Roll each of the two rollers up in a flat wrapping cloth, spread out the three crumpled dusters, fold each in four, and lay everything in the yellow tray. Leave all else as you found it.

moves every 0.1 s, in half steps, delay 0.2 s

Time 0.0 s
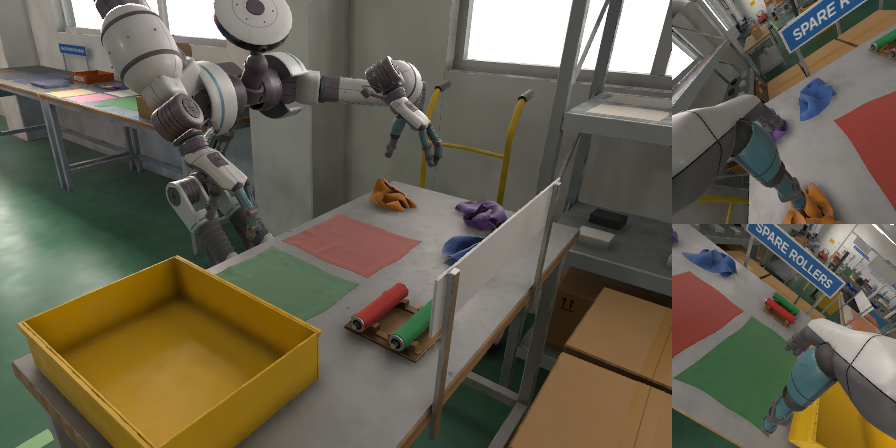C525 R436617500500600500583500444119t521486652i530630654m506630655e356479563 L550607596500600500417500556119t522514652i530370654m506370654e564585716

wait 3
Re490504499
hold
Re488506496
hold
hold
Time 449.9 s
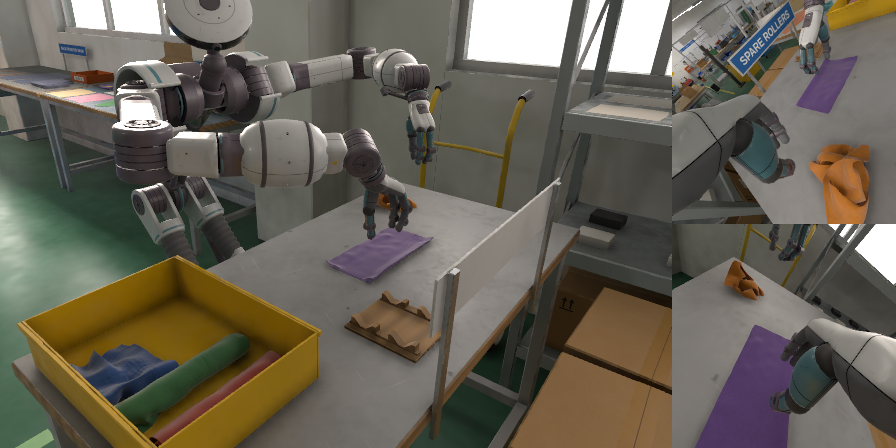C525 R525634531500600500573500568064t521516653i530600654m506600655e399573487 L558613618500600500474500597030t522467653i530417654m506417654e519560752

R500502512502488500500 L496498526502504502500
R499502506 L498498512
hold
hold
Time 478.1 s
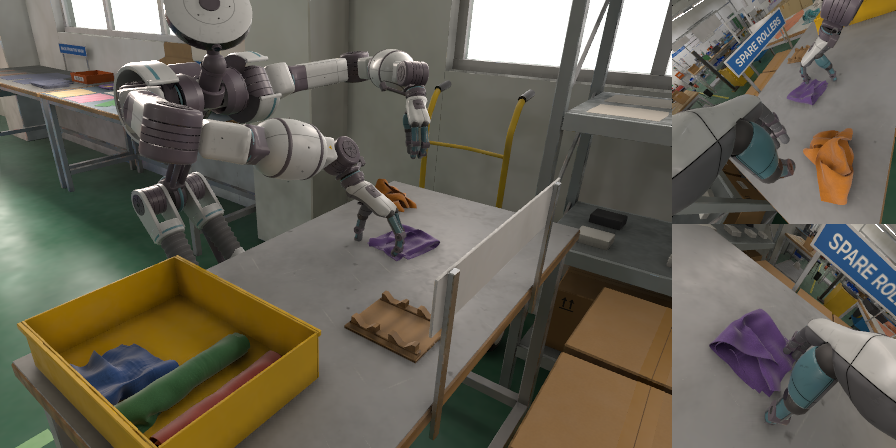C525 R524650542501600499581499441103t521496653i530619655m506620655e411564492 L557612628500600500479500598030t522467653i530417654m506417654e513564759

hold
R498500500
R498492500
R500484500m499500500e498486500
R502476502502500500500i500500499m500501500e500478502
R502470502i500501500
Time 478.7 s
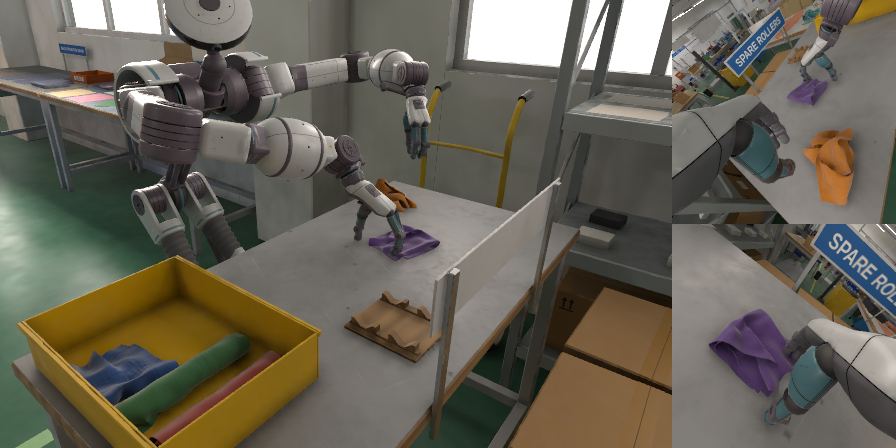C525 R523649542500600499581500441103t521496653i530619655m506619655e410564492 L557612628500600500479500598030t522467653i530417654m506417654e513564759

R500470500
R498484500
hold
hold
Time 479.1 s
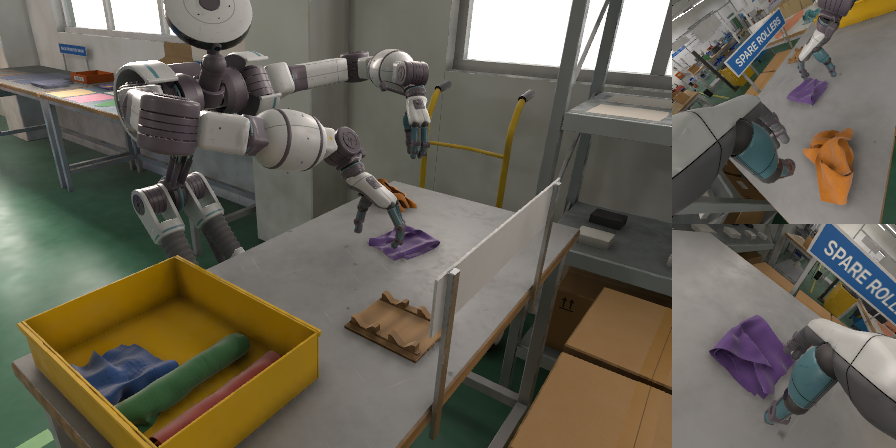C525 R523643542500600500580500441104t521496653i530620655m506619655e410560492 L557612628500600500479500598030t522467653i530417654m506417654e513564759

hold
R502500500500502500500t500503500i500498500m500497500
R504498501500506500500t500507500i500494500m500493500
R508498499500508500500t500509500i500491500m500490500
R508500499500510500500t500510500i500490500m500490500
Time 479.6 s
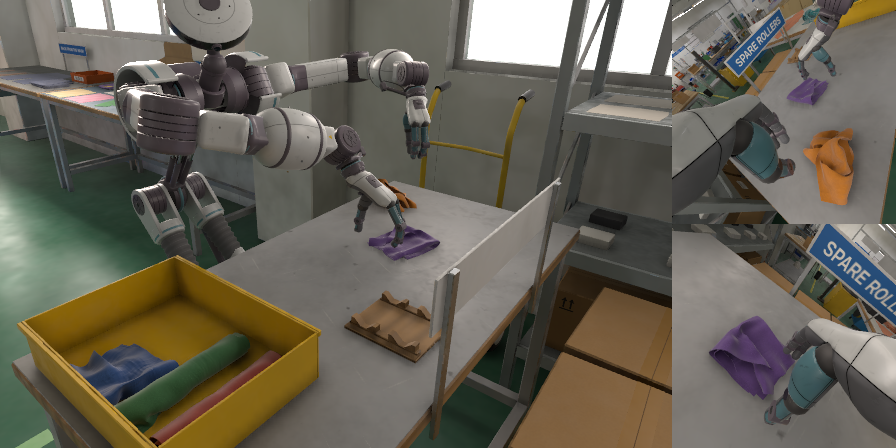C525 R523643542500600500580500440102t521497653i530619655m506619655e410560492 L557612628500600500479500598030t522467653i530417654m506417654e513564759

R508502499500512500500t500510500i500490500m500490500
R510500499498514500500t500510500i500490500m500489500
R510500499498514500500t500510500i500490500m500489500
R512500502500512500500t500509500i500489500m500489500
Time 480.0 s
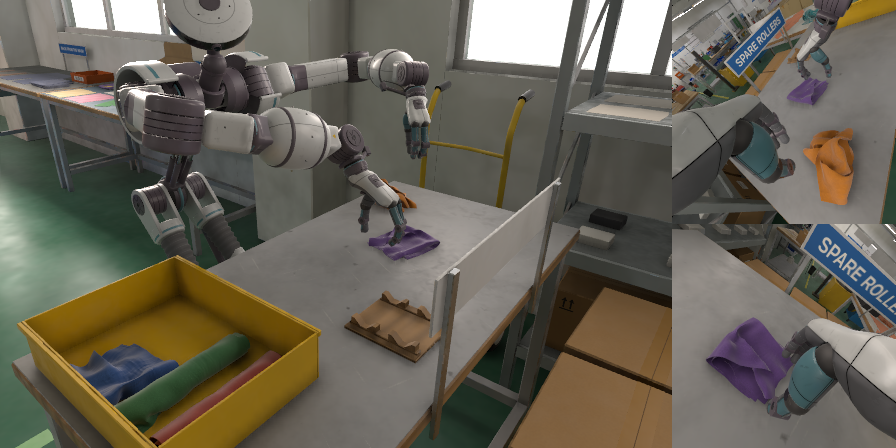C525 R525643542500600500577500436081t522507653i530609655m506608655e412560494 L557612628500600500479500598030t522467653i530417654m506417654e513564759

R510500499500512500500t500509500i500489500m500489500
R510498499500512500500t500509500i500489500m500489500e520492513
R510498499498514500500t500509500i500489500m500489500e522496513
R512498500498514500500t500510500i500494500m500495500e522500513
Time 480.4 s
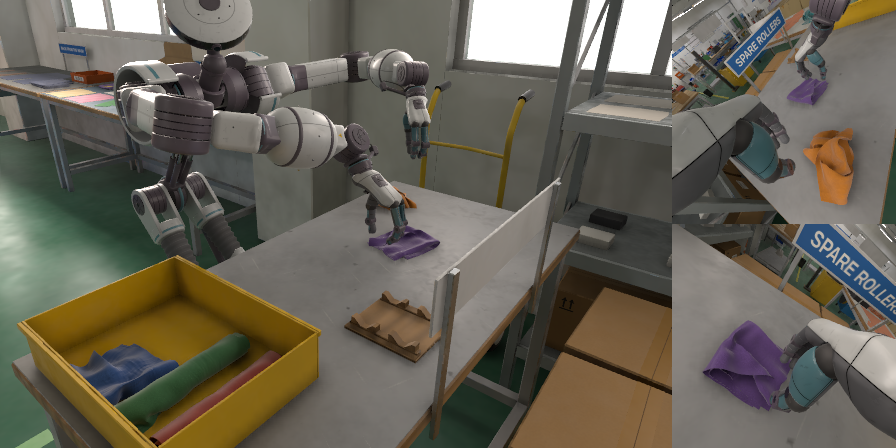C525 R527643542500600500569500428052t522520653i530593655m506592655e416561496 L557612628500600500479500598030t522467653i530417654m506417654e513564759

R510502501500514500500t500500499e519504511
R512496500500512500500t500507498i500493498m500496499
R508502499500512500500t500501500i500497500m500498500
R510498499498512500500t500503501i500499500
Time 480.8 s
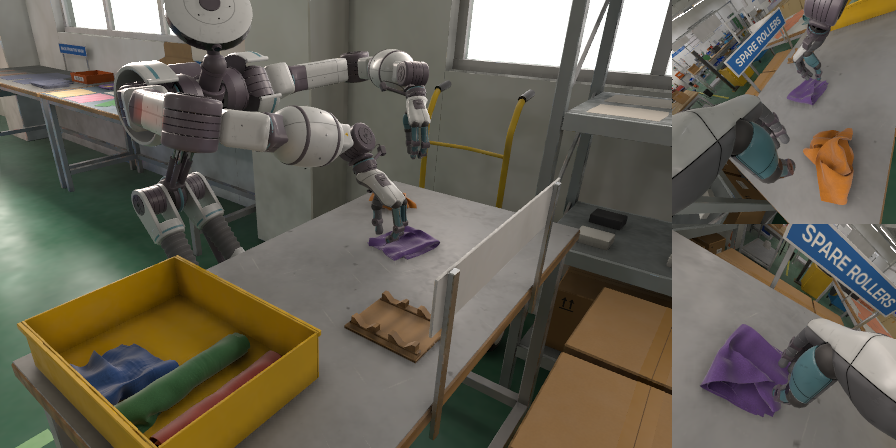C525 R530642542500600500562500421033t522530653i530584655m506583655e420560498 L557612628500600500479500598030t522467653i530417654m506417654e513564759

R510498499498514500500t500502501
R512500502500514500500t500505499i500497499m500498499
R512500500500512500500t500502500i500501500m500501500
R510500499500512500500i500501500m500501500
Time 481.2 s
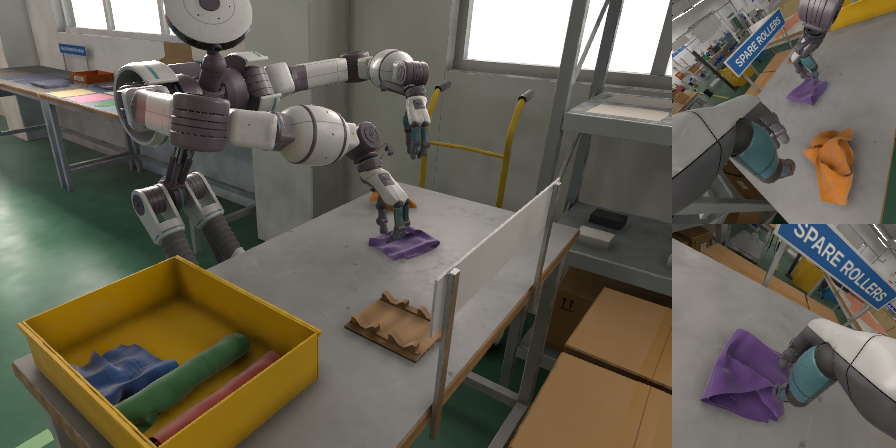C525 R532642542500600499554499416027t522533653i530581655m506581655e424561501 L557612628500600500479500598030t522467653i530417654m506417654e513564759

R510500499498512500500
R510502501498512500500
R510504499500512500500
R506508499500510500500e513498510
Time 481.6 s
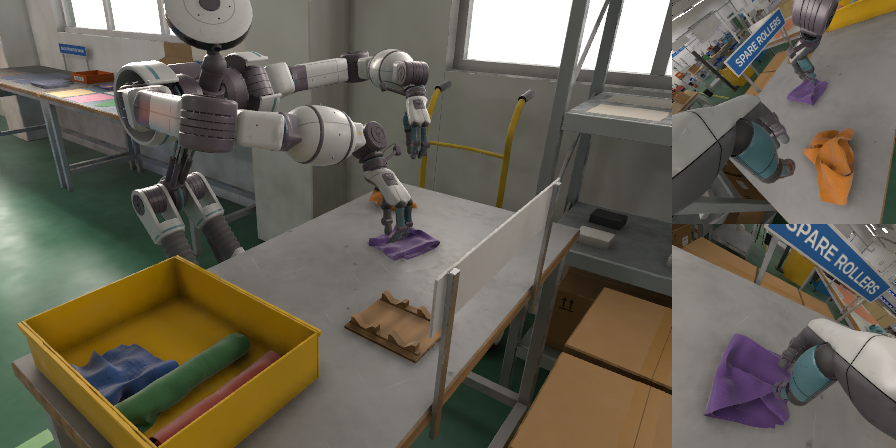C525 R534642542500600499546499411026t522535653i530581654m506581654e427562503 L557612628500600500479500598030t522467653i530417654m506417654e513564759

R504510501e509498507
R502508500
R500506500
hold
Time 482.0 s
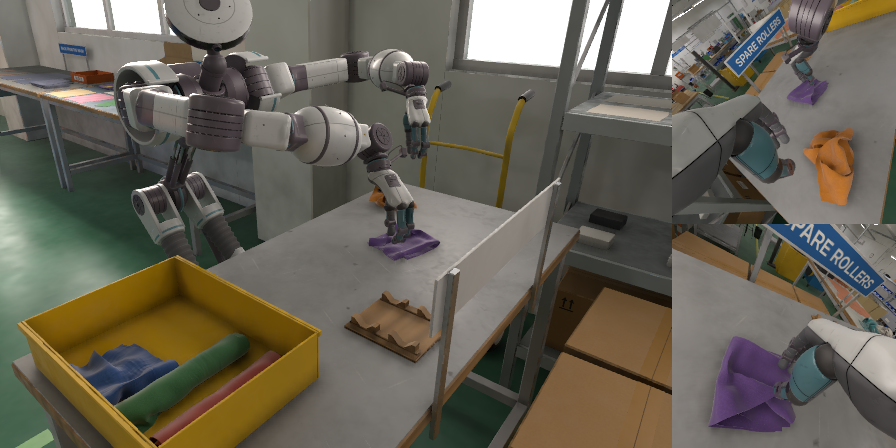C525 R535644542500600499540499408026t522535653i530581654m506581654e430562505 L557612628500600500479500598030t522467653i530417654m506417654e513564759

hold
hold
R500506500
R500514500
R500522500
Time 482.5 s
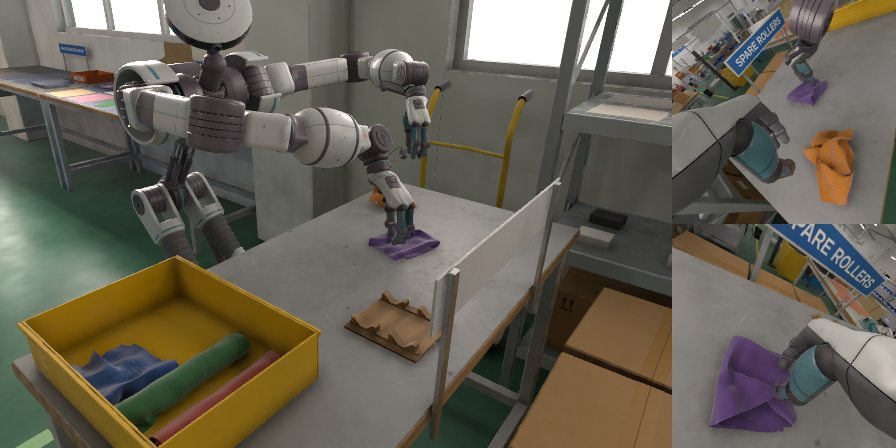C525 R535645542500600499540499408026t522535653i530581654m506581654e430563505 L557612628500600500479500598030t522467653i530417654m506417654e513564759

R500524502
R500522502
R500514500
R500508500
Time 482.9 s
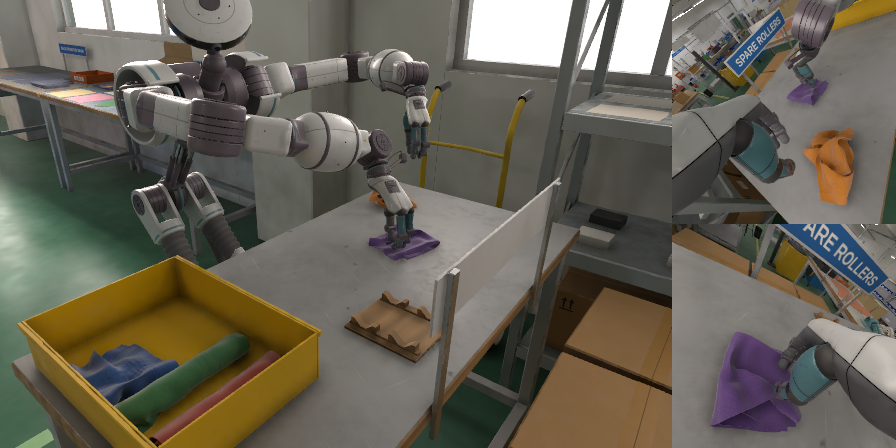C525 R535648543500600499540499408026t522535653i530581654m506581654e431565505 L557612628500600500479500598030t522467653i530417654m506417654e513564759

hold
hold
hold
R498508502t501498500i500502500m500502500
R497508506t501493500i500505500m500505500
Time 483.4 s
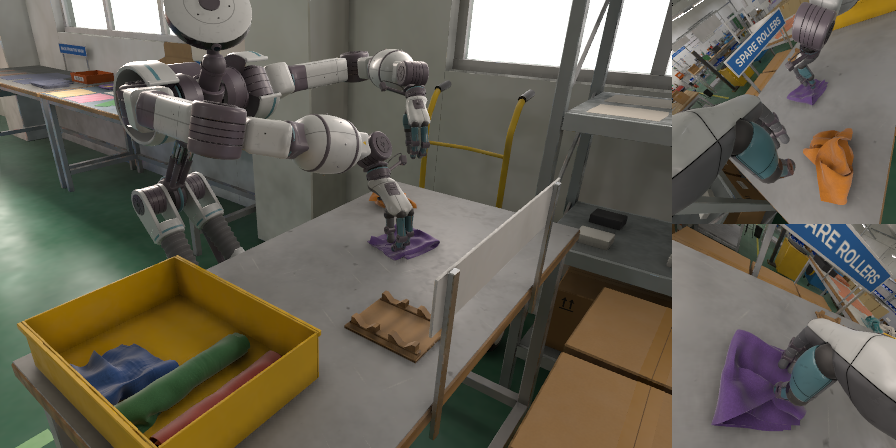C525 R535649543500600500540499408025t521535653i530581654m506581654e431566505 L557612628500600500479500598030t522467653i530417654m506417654e513564759

R497508508t501488500i500508500m500508500
R497508508t501482500i500511500m500512500
R497508508498500500500t501479500i500515500m500513500
R497508508t501477500i500514500m500513500
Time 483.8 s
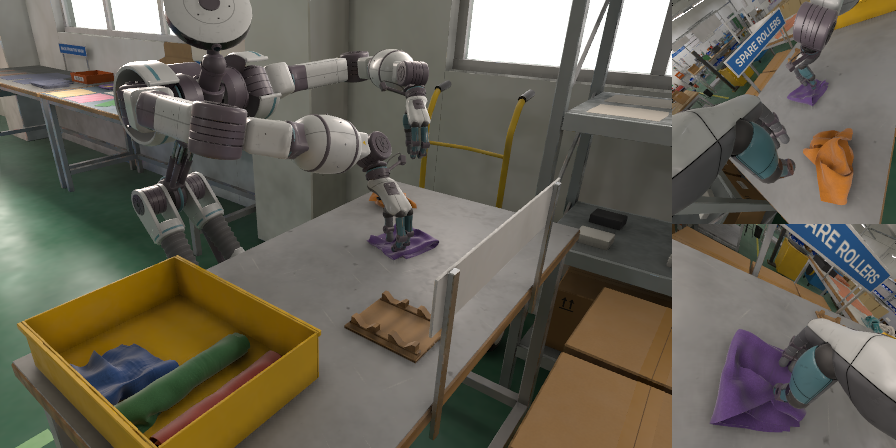C525 R535650544500600499540499408036t521530652i530587654m506588654e431566505 L557612628500600500479500598030t522467653i530417654m506417654e513564759

R497506508t501476499i500517500m500514500
R497508508t501476499i500519500m500515500
R497508506t501477498i500522499m500513500
R497506508t500481498i500516499m500509500e505492505
